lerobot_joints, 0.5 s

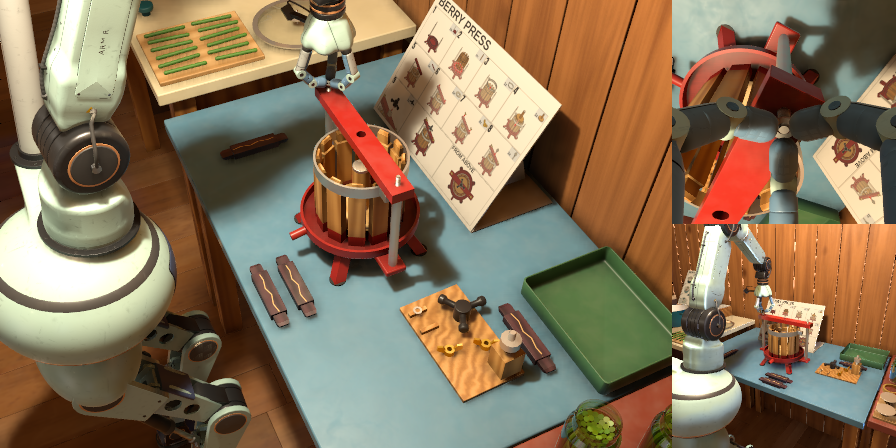R joints -7 7 109 -1 55 11, 412 52 269, 0 0 -100, 100 -5 0, 9, tips 0 -13 132, 11 6 133, -11 6 133. Torso joints 253. Base. Camera -53 -998 1136, 28 62 -73, 91 -42 -1
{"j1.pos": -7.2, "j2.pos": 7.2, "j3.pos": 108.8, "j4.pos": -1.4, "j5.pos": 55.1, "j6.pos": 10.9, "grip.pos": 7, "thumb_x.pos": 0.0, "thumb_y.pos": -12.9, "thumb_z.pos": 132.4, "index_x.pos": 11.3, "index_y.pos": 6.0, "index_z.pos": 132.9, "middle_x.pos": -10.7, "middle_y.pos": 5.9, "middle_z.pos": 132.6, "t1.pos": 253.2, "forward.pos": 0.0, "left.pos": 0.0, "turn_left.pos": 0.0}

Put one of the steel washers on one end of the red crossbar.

{"j1.pos": -7.2, "j2.pos": 7.4, "j3.pos": 109.2, "j4.pos": -1.4, "j5.pos": 54.4, "j6.pos": 11.0, "grip.pos": 0, "thumb_x.pos": 0.0, "thumb_y.pos": -10.0, "thumb_z.pos": 131.4, "index_x.pos": 6.0, "index_y.pos": 3.7, "index_z.pos": 129.7, "middle_x.pos": -6.2, "middle_y.pos": 3.4, "middle_z.pos": 129.7, "t1.pos": 253.1, "forward.pos": 0.1, "left.pos": -0.1, "turn_left.pos": 0.0}
